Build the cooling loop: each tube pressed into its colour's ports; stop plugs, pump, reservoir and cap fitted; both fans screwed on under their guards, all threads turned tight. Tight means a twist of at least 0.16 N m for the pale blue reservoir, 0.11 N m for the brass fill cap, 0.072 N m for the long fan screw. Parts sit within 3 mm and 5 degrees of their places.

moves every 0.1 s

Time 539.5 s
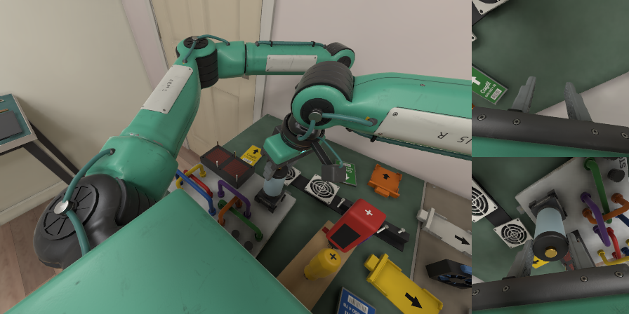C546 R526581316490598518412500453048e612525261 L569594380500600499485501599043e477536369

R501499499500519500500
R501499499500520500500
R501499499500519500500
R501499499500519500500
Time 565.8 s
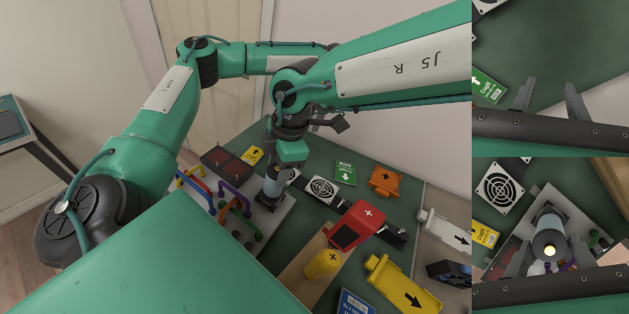C546 R525583316499600500514500401057e580486253 L569595380500600499485501599043e477536369

R501487498 L500488499
R504482497 L500489498
R510482494
R523483490 L500502499
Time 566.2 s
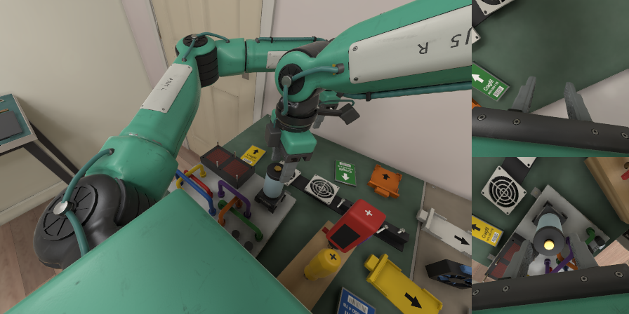C546 R527578316499600500514500401057e582483249 L569591380500600499485501599043e477535369

R535484485500500500539 L500507499
R544485482e529494471 L500506499
R549486480
R550487479
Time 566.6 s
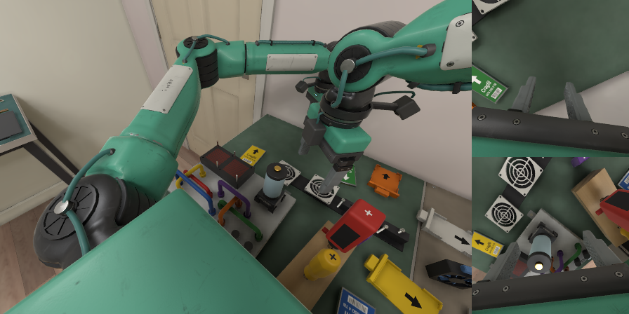C546 R545570309499600500514501401096e594480237 L569593380500600499485501599043e477536369

R550488480
R550488480
R550488479
R550488479
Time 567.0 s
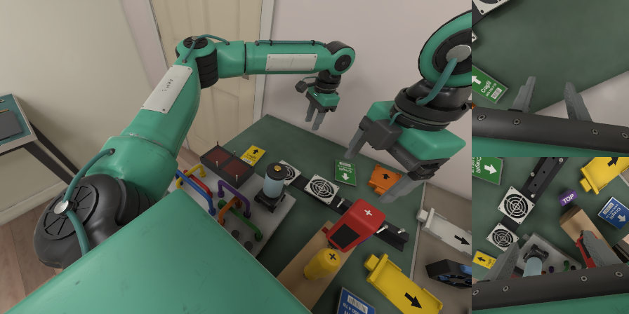C546 R566566301499600500514501401096e608482221 L569593380500600499485501599043e476536369

R550489479
R550490480
R550490480e519509468
R550490480500500499500
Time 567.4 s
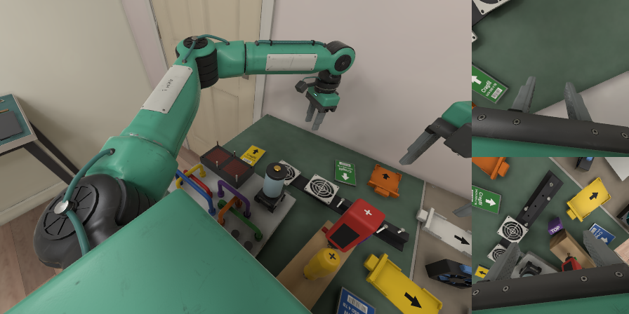C546 R588561293499600501514501401096e618485206 L569593380499600499485501599043e476536369

R550490480
R550490479
R550490480
R550490480e520522476
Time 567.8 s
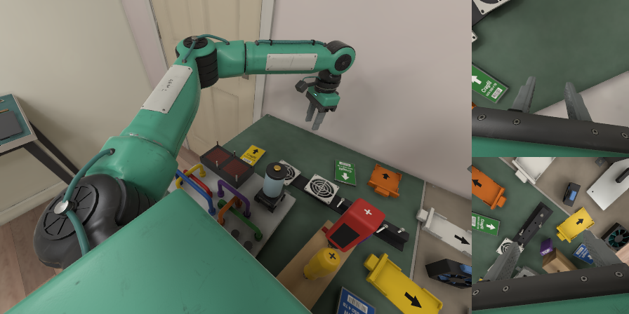C546 R610557285500600501514501401096e625491193 L569593380499600499485501599043e476536369

R550490480e520523478
R550491480
R549491480
R549490480 L499499499
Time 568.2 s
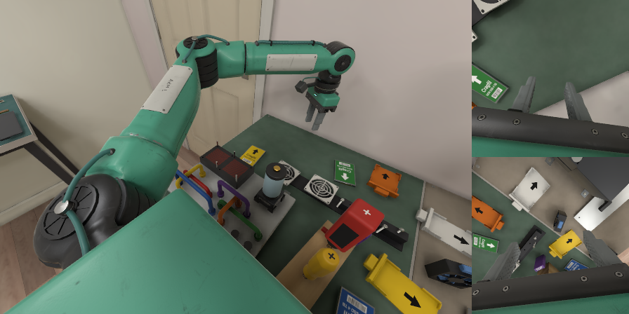C546 R632554277500600501515501401096e632499182 L569594380499600499485501599043e476536370

R548490480
R544492482
R537494485e502505496
R525495490
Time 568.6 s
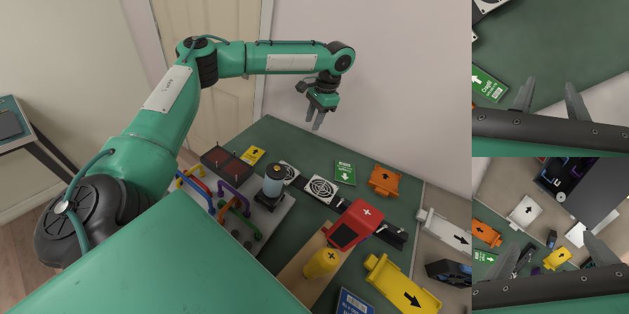C546 R651550269499600501514501401096e634504177 L569593380499600499485501599043e476536370

R514495494
R506497497
hold
hold
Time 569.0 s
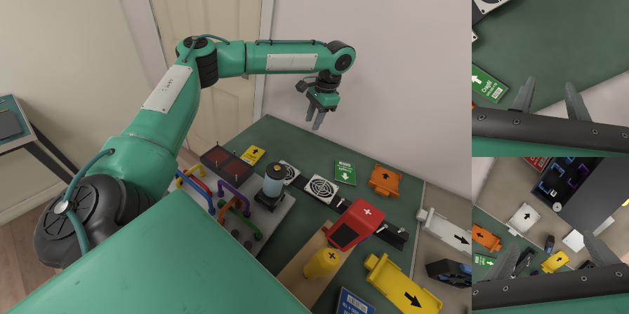C546 R655549268500600501514501401096e634504176 L569593380499600499485501599043e476536369

hold
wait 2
R497498501
L498499500
hold
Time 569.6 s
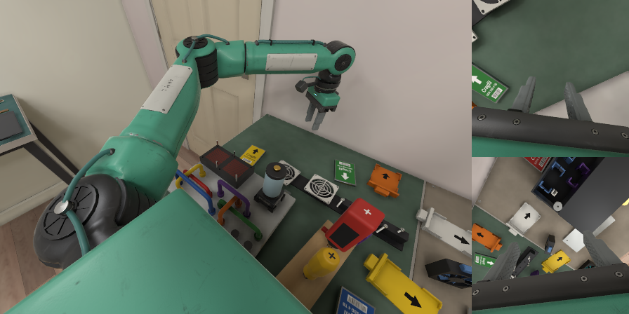C546 R655549268500600501514501401096e634504177 L569593380499600499485501599043e476536370

hold
hold
B499498500
B496493500
B492484500
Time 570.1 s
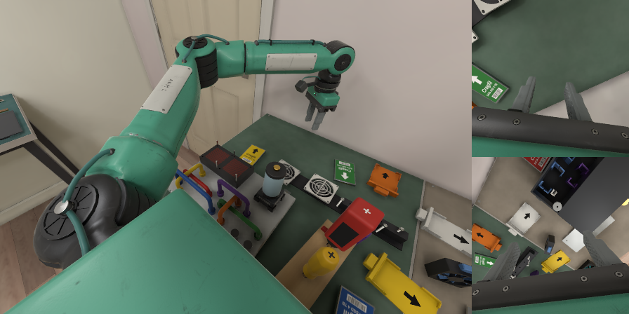C546 R655549268500600500514500401096e634504176 L569593380499600499485501599043e476536369

B488475500
B483467500
B479459500
L500499498 B476452501
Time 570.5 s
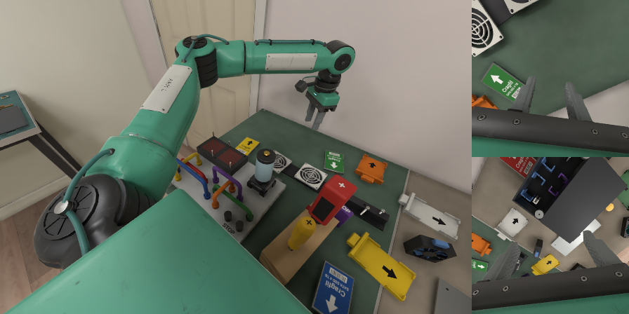C546 R655549268500600500514500401096e634504176 L569593380500600499485501599043e476536369

B473447501
B471444501
B469440500
B468438500
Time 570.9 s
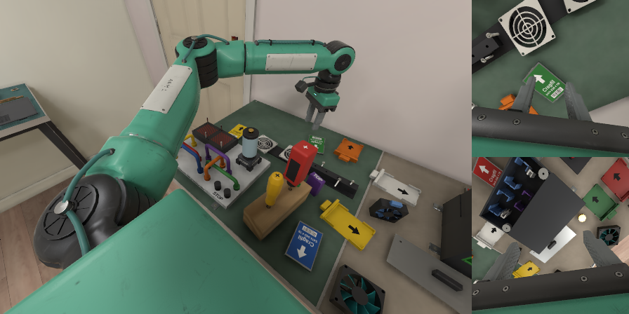C546 R655549268500600501514501401096e634504176 L569593380500600499485501599043e476536369

B468438500
B469439501
B470441501
B472445501
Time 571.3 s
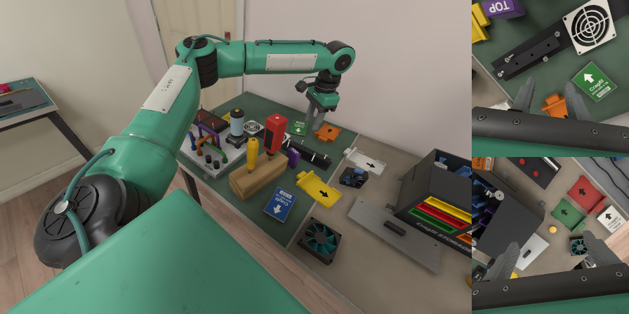C546 R655549268500600501514501401096e634504177 L569593380499600499485501599043e476536370

B475450500
R498499501 B478456500
B481463500
B484470500
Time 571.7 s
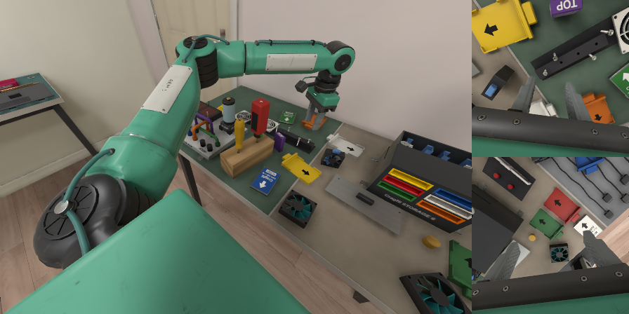C546 R655549268500600501514501401096e634504178 L569593380499600499485500599043e476536370

B489479500
B494488500
hold
hold
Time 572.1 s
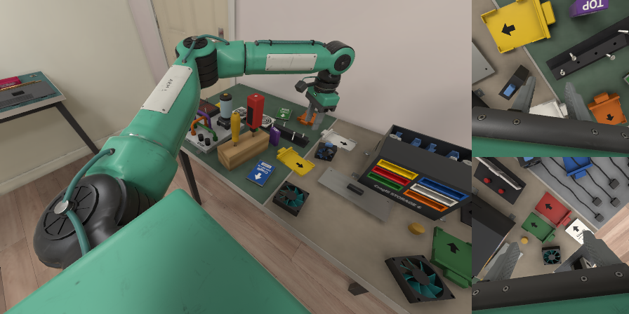C546 R655549269500600501514501401096e634504178 L569593380499600499485500599043e476536370

hold
hold
hold
hold
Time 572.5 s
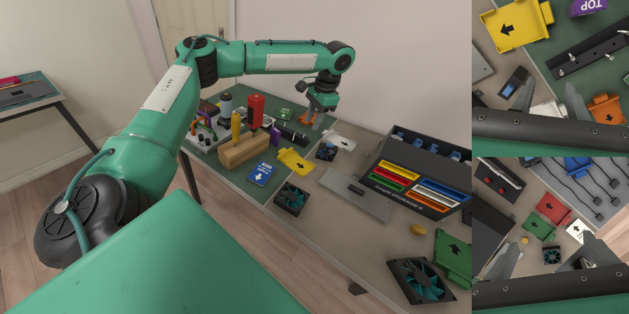C546 R655549268500600501514501401096e634504177 L569593380499600499485501599043e476536370

hold
hold
L500497494500499500500
L501494486500497500500
L504494472500494500500
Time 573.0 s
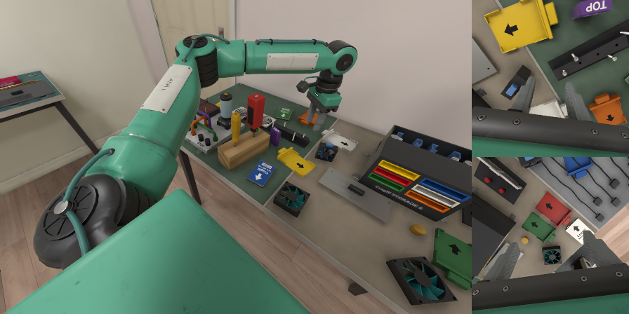C546 R655549268500600501514501401096e634504177 L569592377499600499483501599043e476536369

L507495460500492500500
L510497451500490500500e514492495
L512498447500489500500
L514500446500489500500
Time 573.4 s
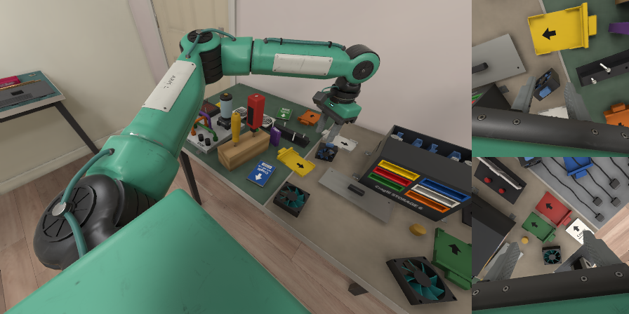C546 R655549268500600501514501401096e634504177 L574591358499600499469500595043e481532368

L516502446500489500500
L519503448500488500500e530495489
L522504449499488500500e534494486
L525504451499488499500e538496483
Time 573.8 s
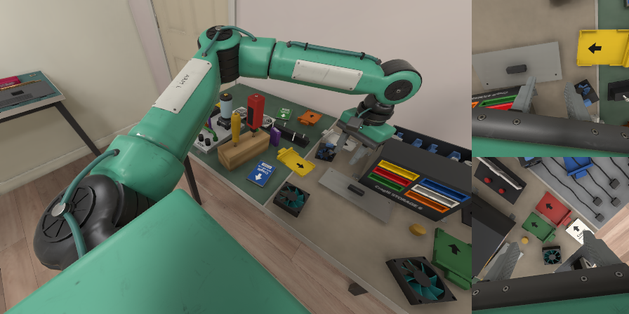C546 R655549268500600501514501401096e634504177 L582593336499600499453500588043e493530363

L528505453500488499500e540500481
L532506456500488500500e543501477
L535508458500488500500e544503474
L537509461500488500500e544504471
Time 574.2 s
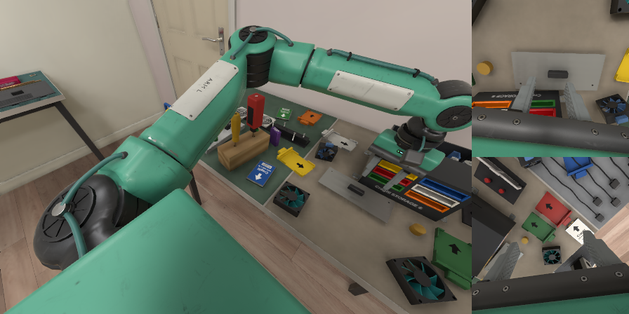C546 R655549268500600501514501401096e634504177 L596595317499600499438500579043e511529354

L538511463500489499500
L539513465500489499500
L538516467500490499500
L534519473500491499500e534515468
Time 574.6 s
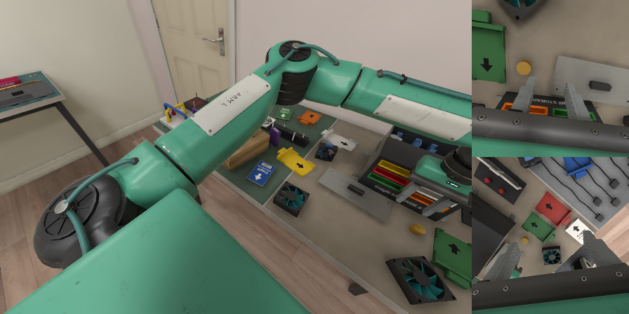C546 R655549268500600501514501401096e634504177 L613601302499600500426499567043e529534340

L527520479500493499500
L515517488500496499500
L506513495
L501507499
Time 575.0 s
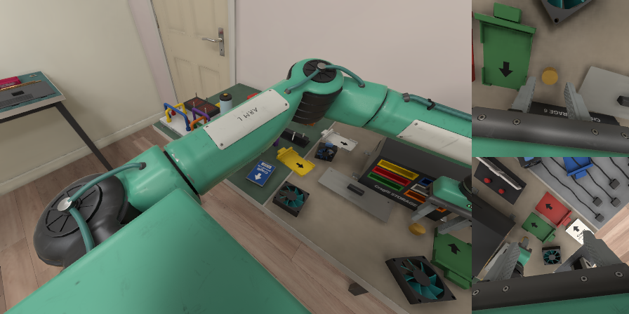C546 R655549268500600501514501401096e634504177 L621609296499600500422500562043e537539332

hold
hold
hold
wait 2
L498498501
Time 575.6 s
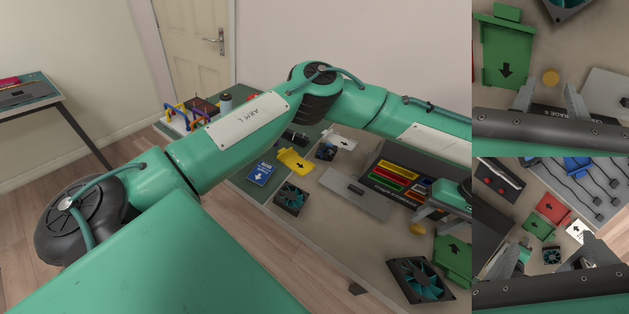C546 R655549268500600501514501401096e634504177 L621610295500600499422500562043e537539332

hold
hold
hold
L499505500
L499511500
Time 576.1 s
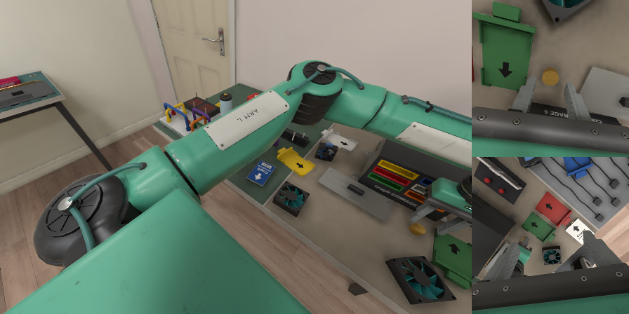C546 R655549268500600501514501401096e634504177 L621610296500600500422500562043e537539333

L498515500
L498515500
L499512500
L499508500
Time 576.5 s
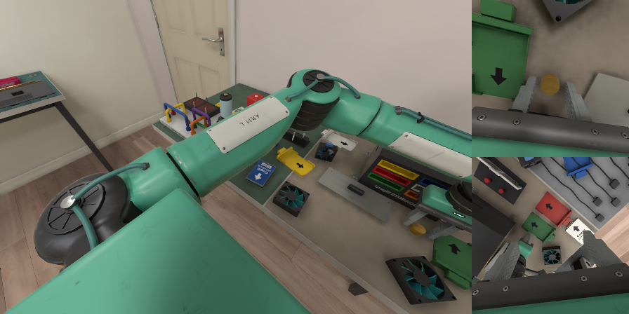C546 R655549268500600501514501401096e634504177 L621617296499600499422500562043e537543333

L499503500
Le501499498
L499499500500499500475
hold
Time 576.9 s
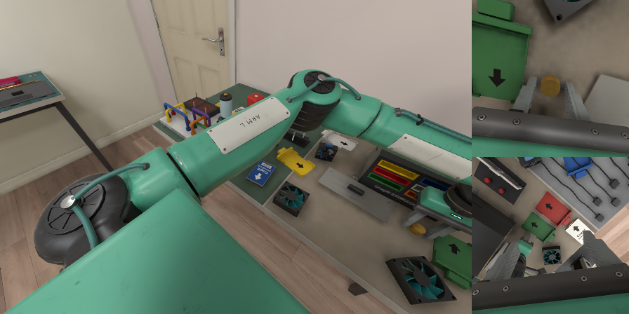C546 R655549268500600501514501401096e634504177 L621618296499600500421500562030e537543333

hold
hold
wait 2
L498493500
L498485500
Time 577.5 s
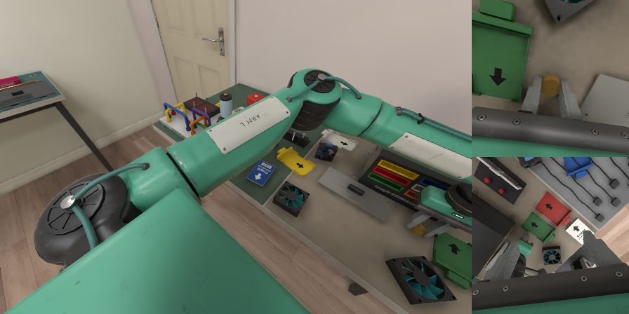C546 R655549268500600501514501401096e634504177 L621616296499600499421500562026e537543333

L497474501
L494466504500498500500
L485462513500493500500e485479512
L474465522500488500500e477476520
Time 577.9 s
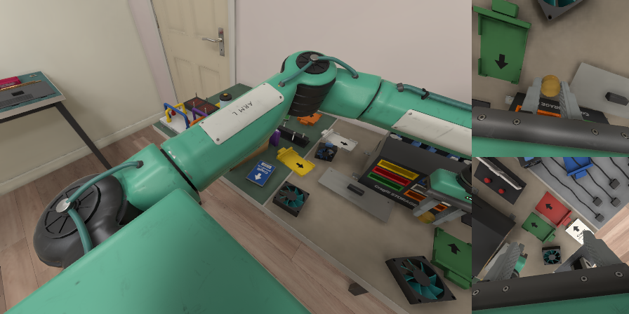C546 R655549268500600501514501401096e634504177 L617603300500600500417500556026e533536335

L467469529500485500500e469477526
L464472531500483500500e466480527
L462474532499482501500e462482527
L462476533499482501500e462485525
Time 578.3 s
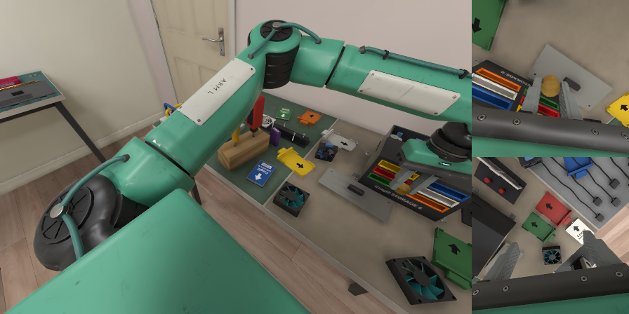C546 R655549268500600501514501401096e634504177 L604593311500600499407500537026e518526347

L461477533500481500500e461486523
L461477533501481500500e460486520
L461478533500482501500e459487518
L461479533500482501500e459489516
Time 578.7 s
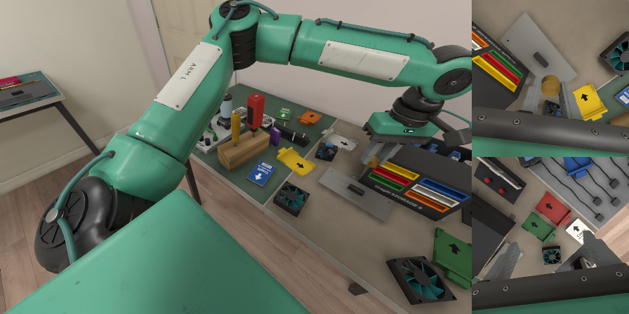C546 R655549268500600501514501401096e634504177 L586582327499600499400499507026e500519356

L461479534500481500500e458490514
L461479534500481500500e456492513
L461479534500482501500e458493510
L461480534500482501500e459494508
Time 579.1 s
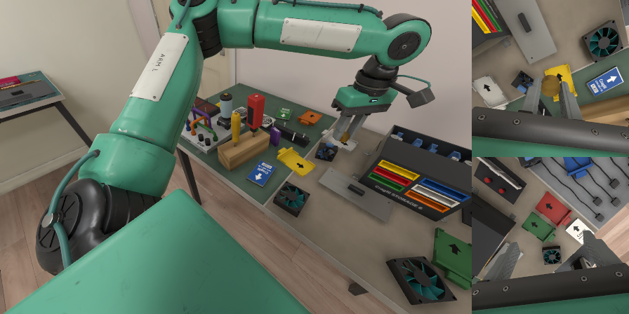C546 R655549268500600501514501401096e634504177 L570573341499600499402499479026e481515361

L461480533500481500500e459496507
L461480533500481500500e459497505
L461481534500481500500e461498503
L461482534500481501500
